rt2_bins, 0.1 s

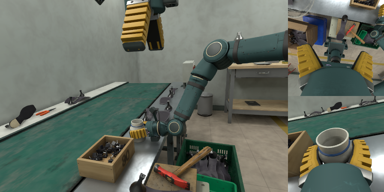R 723 -291 49, 98 -7 -19, -7 -100 0, 69. L 532 70 403, 0 0 -100, 0 -100 0, 87. Camera 434 378 400, 33 -91 -25, -95 -32 -6

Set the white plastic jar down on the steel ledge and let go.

0 128 128 128 128 128 128 13 128 128 128 128 128 128 1
